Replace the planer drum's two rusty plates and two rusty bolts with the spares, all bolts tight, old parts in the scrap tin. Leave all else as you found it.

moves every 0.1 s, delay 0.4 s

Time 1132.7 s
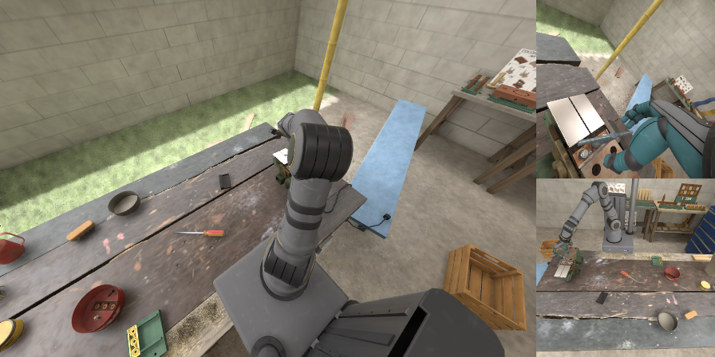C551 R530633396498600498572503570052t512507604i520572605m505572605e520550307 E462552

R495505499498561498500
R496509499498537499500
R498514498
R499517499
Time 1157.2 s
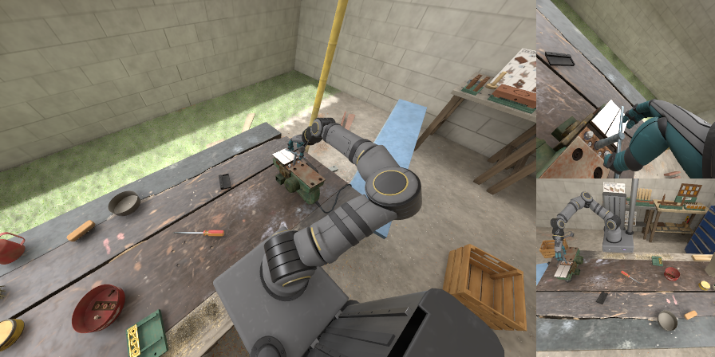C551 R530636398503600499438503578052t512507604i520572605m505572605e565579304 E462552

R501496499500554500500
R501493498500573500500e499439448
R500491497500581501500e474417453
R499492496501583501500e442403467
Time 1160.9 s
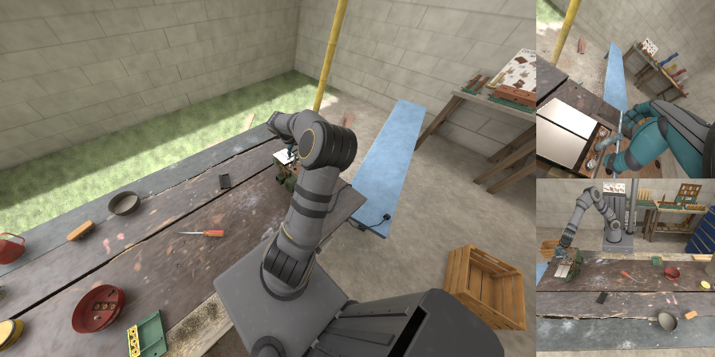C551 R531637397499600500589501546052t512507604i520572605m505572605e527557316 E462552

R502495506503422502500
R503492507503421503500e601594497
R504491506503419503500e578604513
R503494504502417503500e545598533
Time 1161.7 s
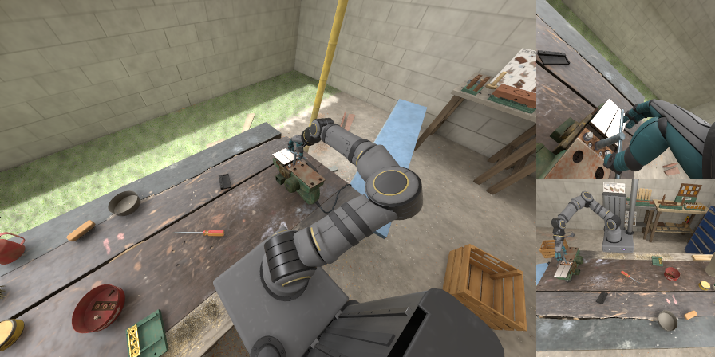C551 R530636398503600499442503582052t512507604i520572605m505572605e563574303 E462552

R500499499499530501500e509486476
R501495499499560500500
R501492498500576500500
R500491497501582501500
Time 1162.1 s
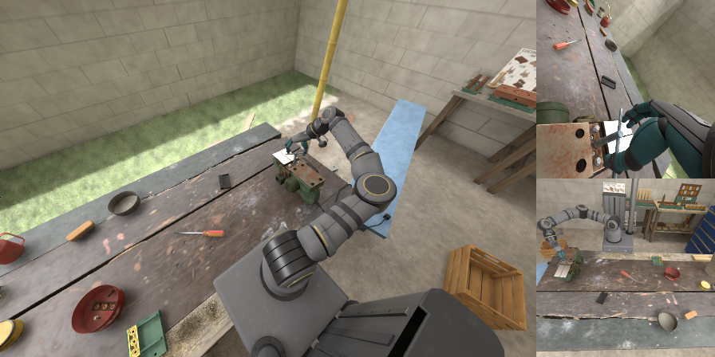C551 R530636398501600501404500526052t512507604i520572605m505572605e566594315 E462552

R499492496501583501500e438401469
R499493496501583501500e406403486
R499492496501583501500e392422500
R500489498502585500500e402449511
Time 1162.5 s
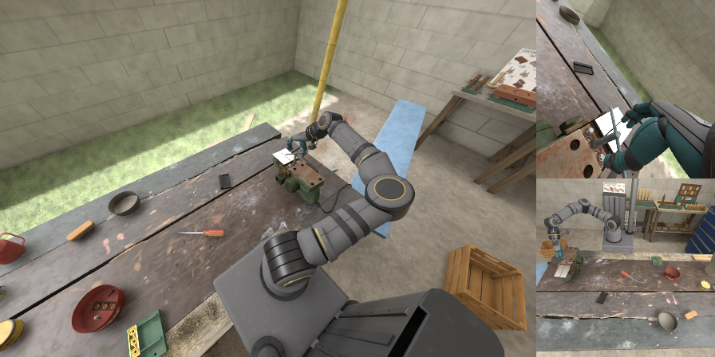C551 R530635398502600499432502574052t512507604i520572605m505572605e567586307 E462552

R501487499504586499500e430477521
R501488501504587497500e459499533
R500491501504587497500e478515546
R499495501502587497500e487528557
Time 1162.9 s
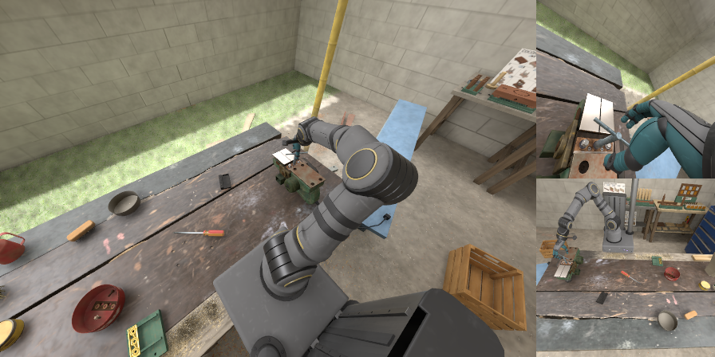C551 R530634396500600496511504599052t512507604i520572605m505572605e546557301 E462552

R497498500500587497500e488538562
R496500499499587497500
R495501499498587498500
R495503499498573498500
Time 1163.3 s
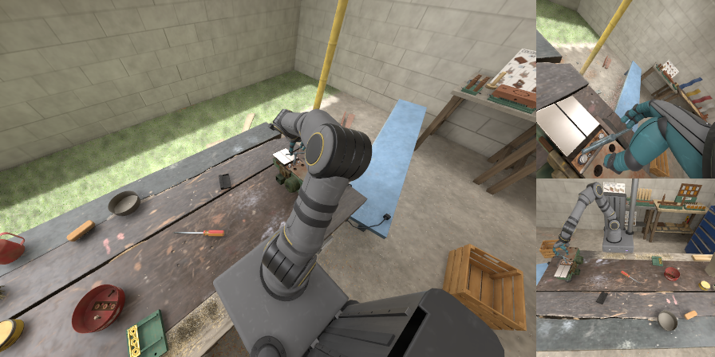C551 R530631396497600499585503553052t512507604i520572605m505572605e529553308 E462552

R495508498498549498500
R496512498e497524519
R498517499
R500516499499490500500
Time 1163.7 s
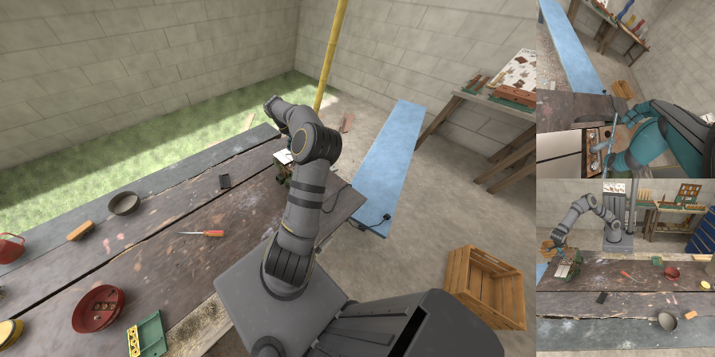C551 R530631397499600502594502466052t512507604i520572605m505572605e525564326 E462552

R501511500499464500500
R502505499500440500500e511461465
R502501499500424500500e513452452
R502500499500417500500
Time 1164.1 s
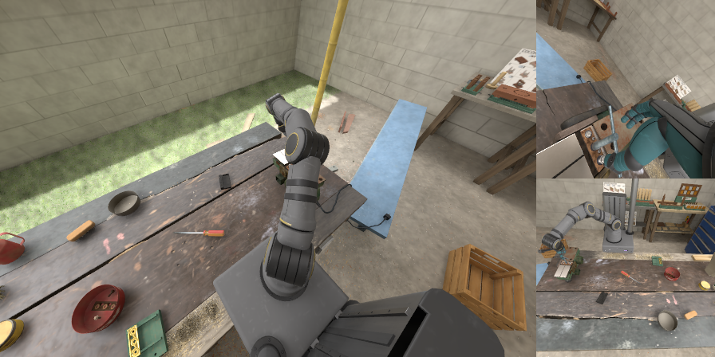C551 R529634396500600500579500439052t512507604i520572605m505572605e523573334 E462552

R501499499499415500500
R500500499499414500500e510465441
R500500499499414500500
R500500500500415500500e523486455
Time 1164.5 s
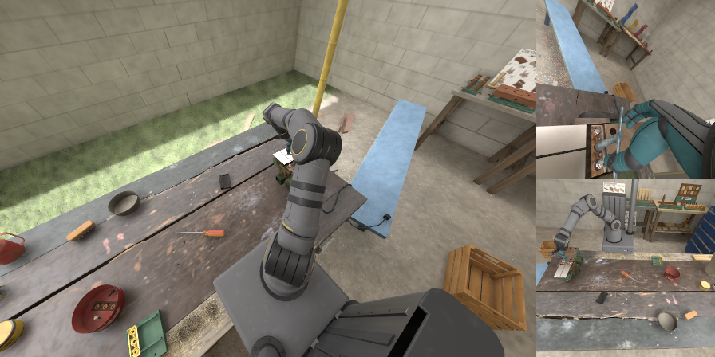C551 R530637396500600501600500492052t512507604i520572605m505572605e526565327 E462552

R500501501500417500500
R501500502501420500500e574527474
R502497504502422501500
R503493506503422502500
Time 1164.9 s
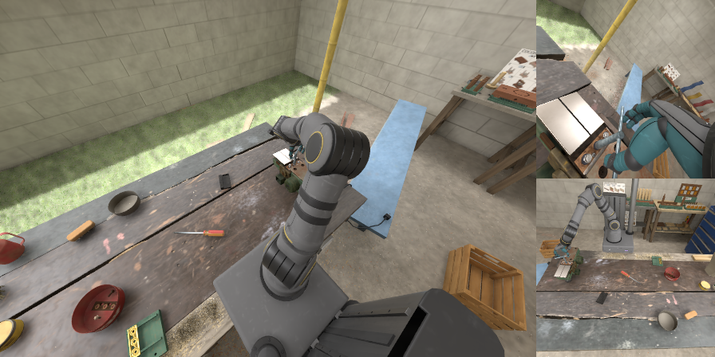C551 R530637396499600498568502573052t512507604i520572605m505572605e529554310 E462552

R503491506503420503500
R503494505502418504500
R501498503501416504500
R499501502500420504500e501569553
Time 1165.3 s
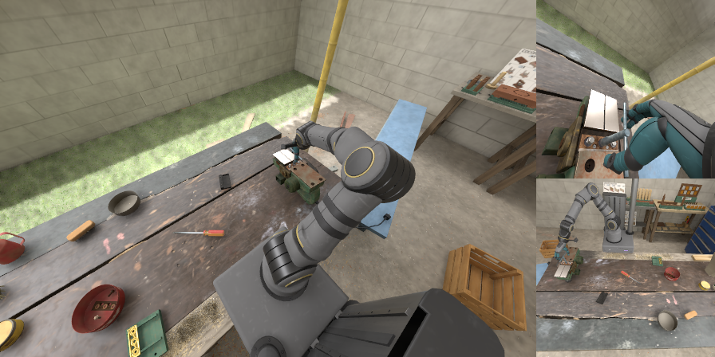C551 R530638396502600496491504599052t512507604i520572605m505572605e546558302 E462552

R498502500500440504500
hold
R498502498499484502500
hold
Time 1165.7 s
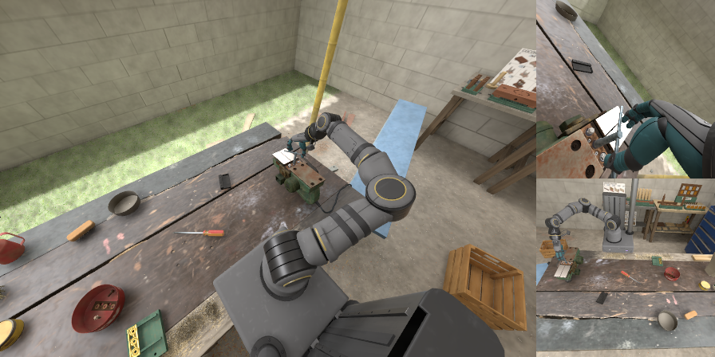C551 R530636398503600499420503560052t512507604i520572605m505572605e567585307 E462552

R499500500
hold
hold
hold
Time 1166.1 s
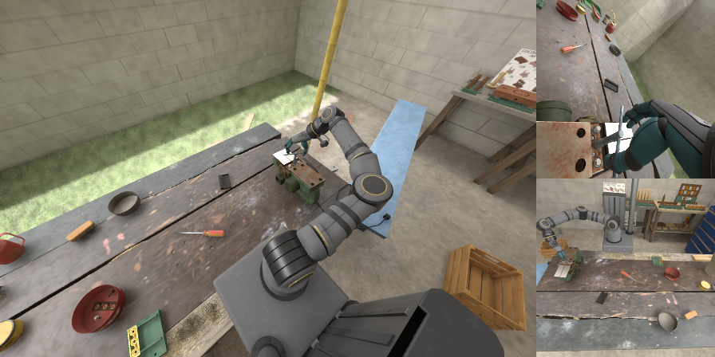C551 R530637398500600500403500522052t512507604i520572605m505572605e565596317 E462552

R500499500500525499500
R501497500500550499500
R502494498500571499500e509448446
R501491497501580500500e489427448
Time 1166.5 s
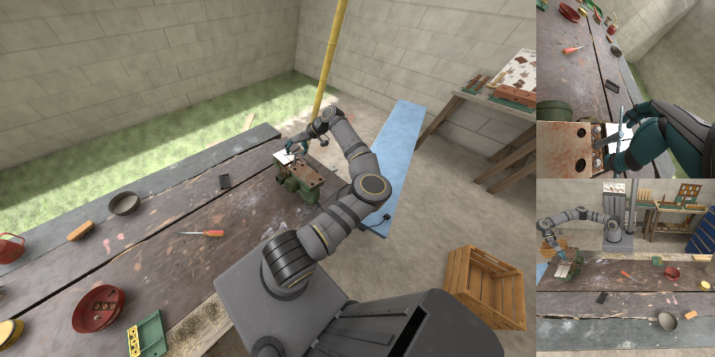C551 R530637398500600500402500522052t512507604i520572605m505572605e565596318 E462552

R499491497501583501500e460408459
R498492496501583501500e426399475
R498493496501583501500e399406491
R499491496502584500500e394429504
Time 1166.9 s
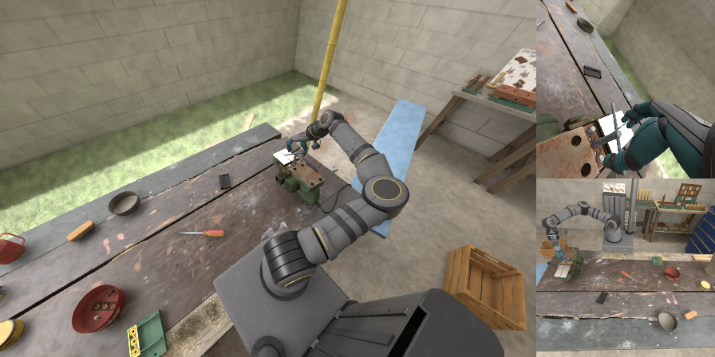C551 R531635398502600499423502564052t512507604i520572605m505572605e568589310 E462552

R500489498503585500500e412458514
R501488500504587498500e441485525
R501490501504587497500e467505539
R500493501503587497500e482520551
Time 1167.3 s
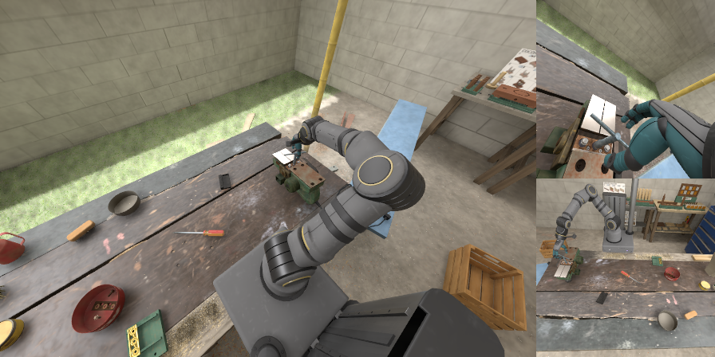C551 R530634397501600496499504600052t512507604i520572605m505572605e552561301 E462552

R498496500502587497500e487531559
R496499499500587497500e487541563
R496500499499587497500e485550563
R495502499498583498500e484555559
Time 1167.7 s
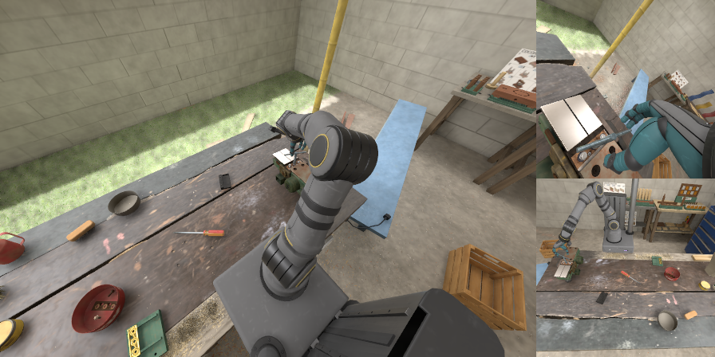C551 R530631396498600498577503564052t512507604i520572605m505572605e530552306 E462552

R496506498497563498500
R496510498497539499500
R497515498498518499500
R499517499499504500500
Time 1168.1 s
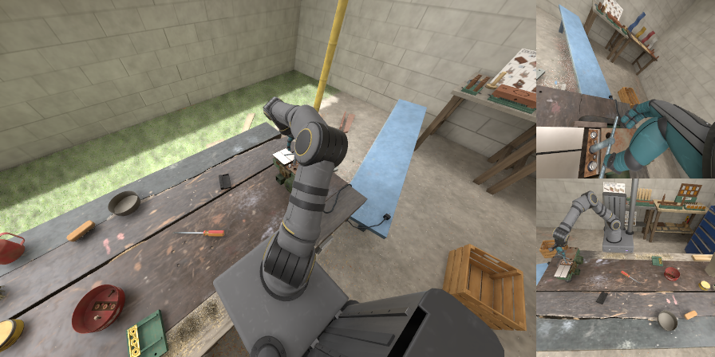C551 R530630397498600502598502479052t512507604i520572605m505572605e527562323 E462552

R500514499500479500500
R501509500500454500500e509470474
R502503499500432500500e513456459
R502500499500421500500
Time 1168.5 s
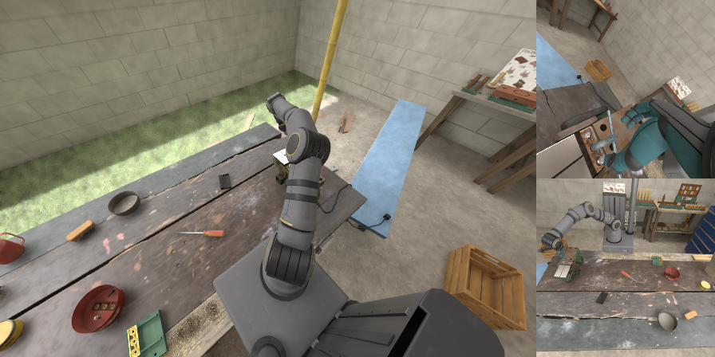C551 R529633396500600500580500439052t512507604i520572605m505572605e524574334 E462552

R502499499500416500500
R501500499500414499500e511460440
R501500499499414499500
R500501499499414499500
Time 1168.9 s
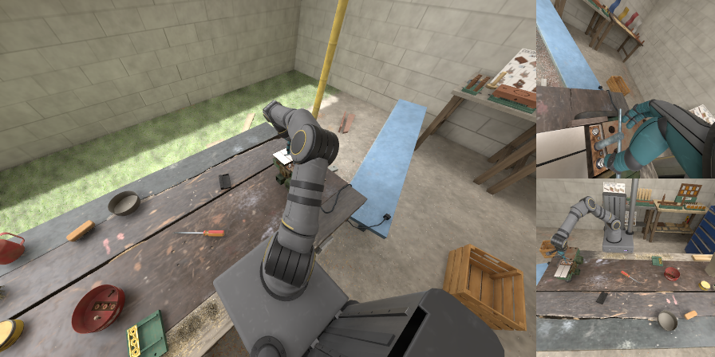C551 R530636396500600500598500480052t512507604i520572605m505572605e526568329 E462552

R500501500499415500500e531493459
R500501501500416501500
R501498504502418501500e591545477
R502494506503419502500
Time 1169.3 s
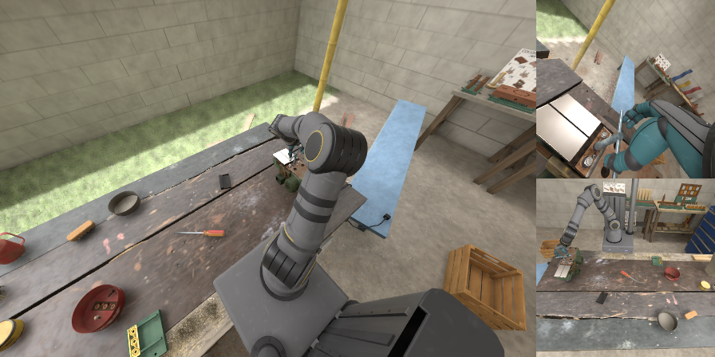C551 R531637397500600499578501563052t512507604i520572605m505572605e530555313 E462552

R503492507504418503500
R504492505503417503500
R502496504502415503500
R500499502500415503500
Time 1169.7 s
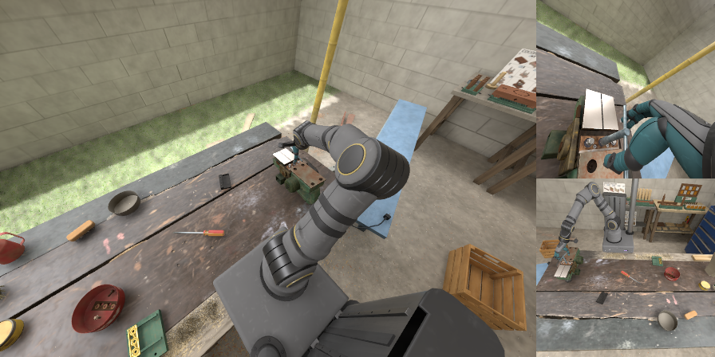C551 R530638396501600496501504600052t512507604i520572605m505572605e543556303 E462552

R498502501500431504500e492552550
hold
R499501499499495503500
R500499498499533501500
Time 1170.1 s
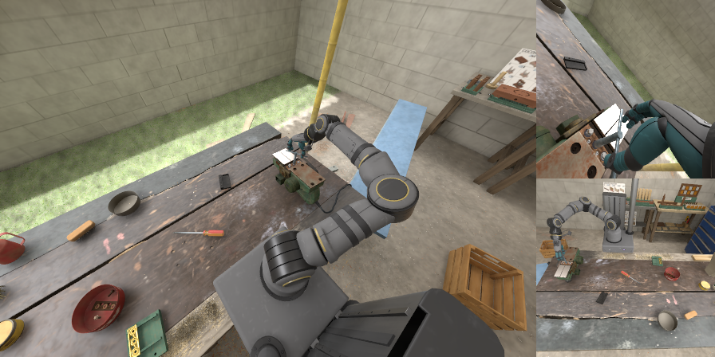C551 R530636398503600500425503566052t512507604i520572605m505572605e567583305 E462552

R501495498499562500500e510459453
R501492497500577500500e497436448
R500491497501582501500
R499491497501583501500
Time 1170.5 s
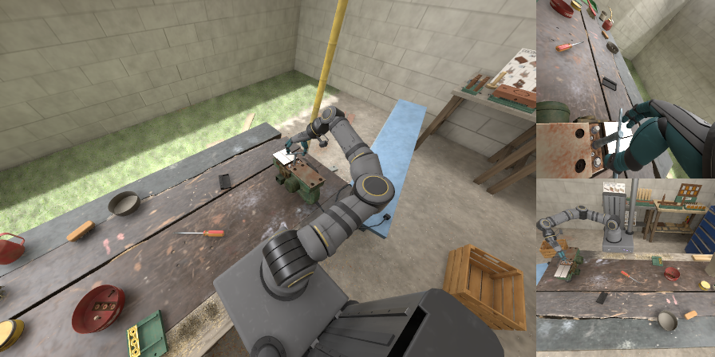C551 R530636398500600500405500530052t512507604i520572605m505572605e566596316 E462552

R498493496501583501500
R499492496501584501500e394420501
R500490498503585500500e406449512
R501488499504586499500e433478523
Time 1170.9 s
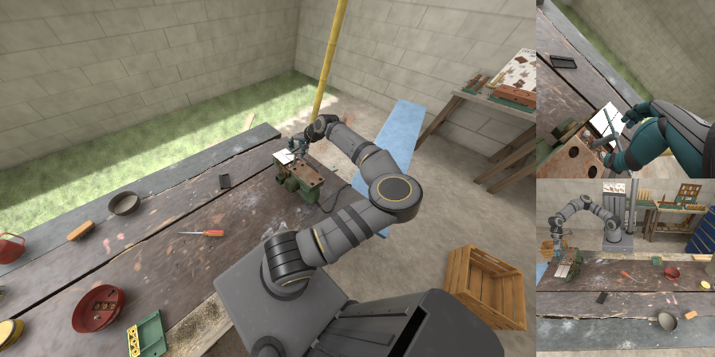C551 R531634398502600499451502587052t512507604i520572605m505572605e566580303 E462552

R501489501504587498500e460500535
R500492501503587497500e478516548
R498495501502587497500e486529558
R497498500500587497500e487539563
